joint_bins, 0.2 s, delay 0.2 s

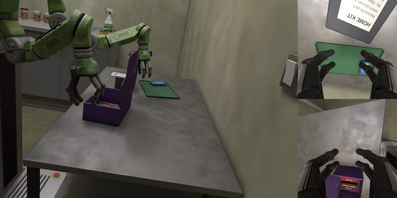R joints 27 -35 75 84 121 151 -83, 405 -343 154, 17 -2 -98, -98 8 -17, 43, tips 19 -29 147, 18 30 146, -18 30 147, -18 -30 147. L joints 17 8 42 64 133 129 46, 573 351 101, 18 7 -98, -33 94 0, 65, tips 18 41 147, 18 -40 147, -18 -41 146, -18 40 147. Torso joints 722. Base. Camera 606 -1194 496, 1 94 -34, 99 4 15

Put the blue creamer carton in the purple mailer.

128 128 128 128 128 128 128 87 128 128 128 128 128 128 128 128 128 128 128 128 138 173 96 95 145 95 146 131 128 128 128 128 128 128 128 128 128 128 128 128 128 128 128 128
